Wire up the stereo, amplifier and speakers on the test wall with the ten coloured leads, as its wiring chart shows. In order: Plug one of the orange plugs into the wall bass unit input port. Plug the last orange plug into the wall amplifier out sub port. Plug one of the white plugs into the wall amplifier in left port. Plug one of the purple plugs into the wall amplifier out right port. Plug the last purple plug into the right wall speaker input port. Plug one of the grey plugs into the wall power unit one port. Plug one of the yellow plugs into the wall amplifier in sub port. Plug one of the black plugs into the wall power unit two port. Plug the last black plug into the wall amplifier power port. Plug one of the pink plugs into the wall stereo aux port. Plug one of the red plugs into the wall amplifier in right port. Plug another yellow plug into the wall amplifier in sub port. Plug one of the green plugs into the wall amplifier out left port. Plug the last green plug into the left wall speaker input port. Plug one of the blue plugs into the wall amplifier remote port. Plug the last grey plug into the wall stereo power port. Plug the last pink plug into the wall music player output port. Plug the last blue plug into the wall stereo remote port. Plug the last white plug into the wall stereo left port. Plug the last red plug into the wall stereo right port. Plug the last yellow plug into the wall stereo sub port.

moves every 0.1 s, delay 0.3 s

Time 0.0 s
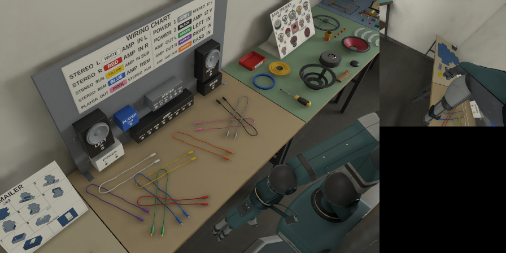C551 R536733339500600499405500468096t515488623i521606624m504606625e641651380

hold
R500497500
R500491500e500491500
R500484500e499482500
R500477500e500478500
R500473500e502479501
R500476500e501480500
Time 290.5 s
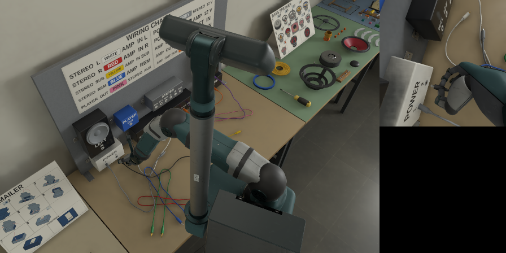C551 R417822457414551499545576547000t518535606i522557608m507545563e489699415

hold
hold
hold
hold
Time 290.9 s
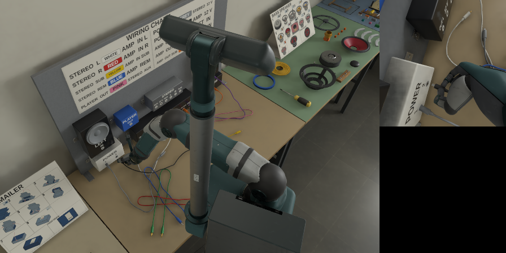C551 R417822457414551500545576546000t520535606i518556608m507545563e489700415

hold
R499500501502496499500
R498500503504493499500
R497500504504495499500
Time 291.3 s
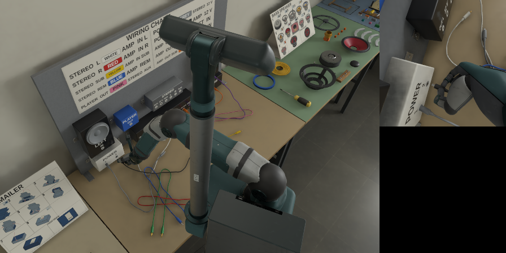C551 R417822457414551500545576546000t520535606i519556608m507545563e489700415

R496499504t500505498
R497500503
R498500503
R498500503
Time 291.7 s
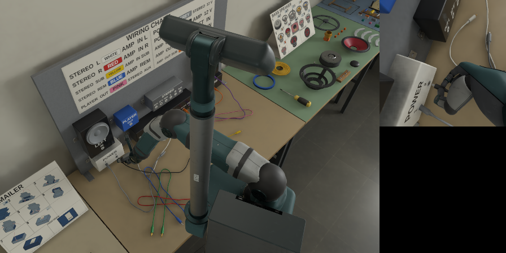C551 R416822458415552496542574552000t520535606i519556608m507545563e489701416

R498500503
hold
hold
R499498500t500507497i501492496
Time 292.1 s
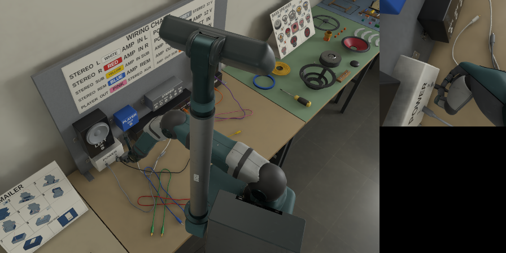C551 R415822460415552496542574553000t519535606i519556608m507545563e489702416

R498498500t501512494i502488493m500500501
R496498502t502516491i504484490
R494496504t502518489i503481486
R493495504t503519488i501479483
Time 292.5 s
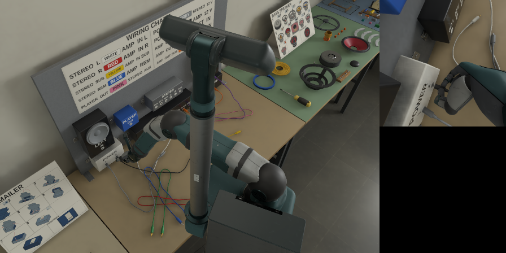C551 R415822460415552496543574553000t519535606i518557608m507545563e489702416

R494498504i504479484m500500499
R493499504
R493499504
R492498504
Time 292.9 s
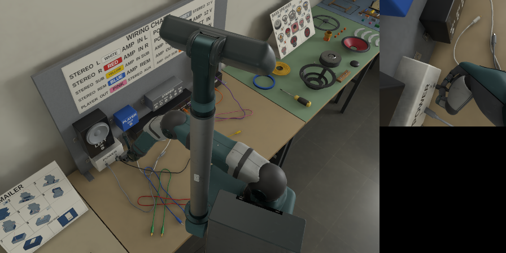C551 R414822461415552496543574552000t517537605i518558609m507545564e489703416

R491497504
R491496504
R492495505
R495496504
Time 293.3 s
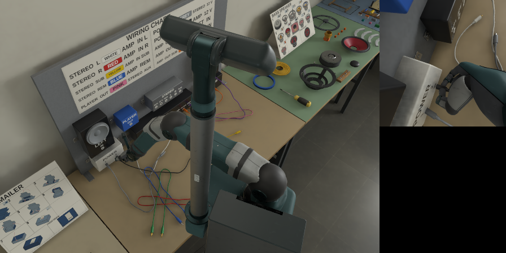C551 R413823461415552496543574552000t516537605i518558608m507545563e489704416

hold
hold
R498498501t503516491i504482488
R500499499t503514492i504483489
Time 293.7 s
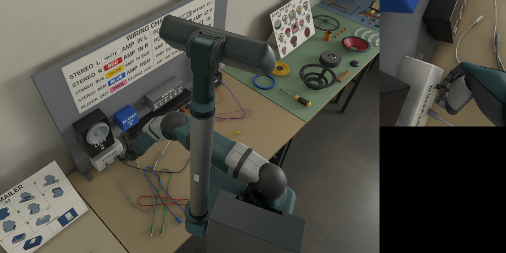C551 R412822462415552496543574552000t517537605i518558608m507545563e489704416

R501499499t503513493i504484490
R502499498t502512493i503485491
R501499499t502512494i503486492
R500499499t501509496i502489494
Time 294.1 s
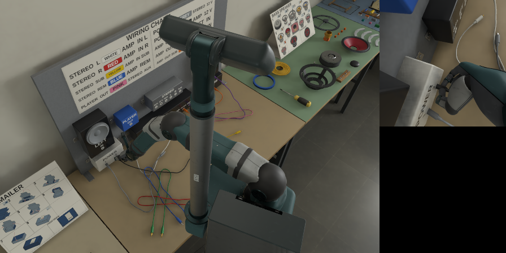C551 R412822462415552496543574552000t517537605i518557609m507545563e489704416

Rt500503498i500496498
Rt500499500i500501500
Rt500496501i500503500
Rt500495501i500505499
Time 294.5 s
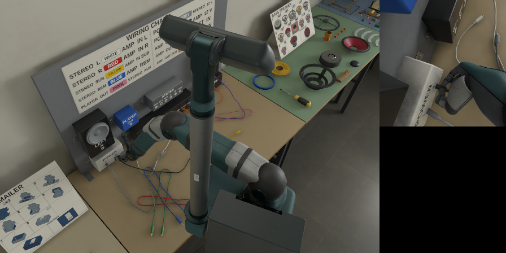C551 R412822462415552496543574552000t517537606i518557609m507545563e489704416

R500500500t500492501i499507499m500499505
Rt500495501i499506499m500498507
Rt500498500i499502500m500498508
R501499501m499500506
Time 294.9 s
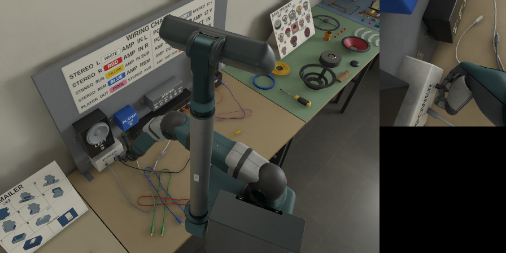C551 R412822461415552496542574553004t517534606i518561609m507545563e489704416

R505497501i500499500m499501504
R509495500500501500500m500501503
R513492500
R516490500500502500500
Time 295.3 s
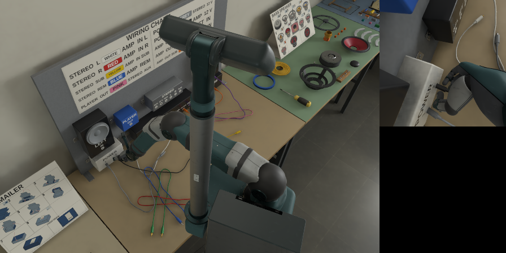C551 R412822462415552496542574553010t517529607i517566608m507543571e489704416

R515490501
R513492500500501500500
R508495500500501500500
hold
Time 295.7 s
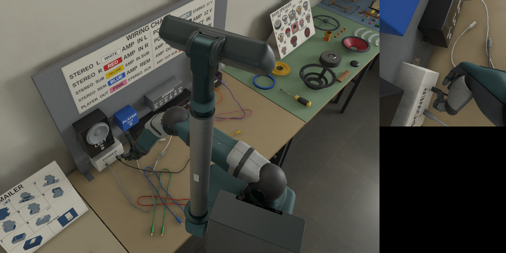C551 R418819462414552498543574552010t517529607i517565608m506543574e490698417

hold
hold
hold
hold
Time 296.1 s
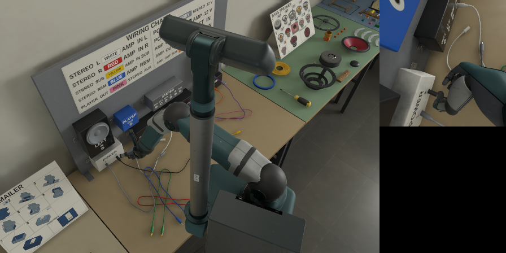C551 R421817462414552499544574551010t517529607i517565608m507543574e492694418

R500500499
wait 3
R510499502503497499500
R522498506506493497500
R532497509508491496500
R537497510509490495500
R544497512511488493500
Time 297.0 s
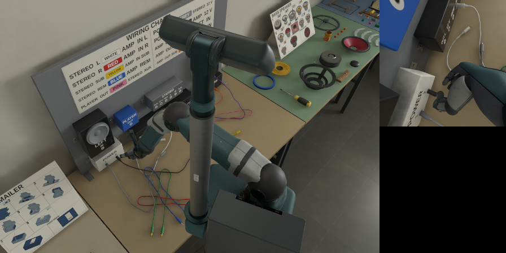C551 R423817462415552498544572553010t517529607i517565608m507543574e492694418

R549497513513486492500
R553497514514485491500
R555496515514486490500
R557496515514486489500
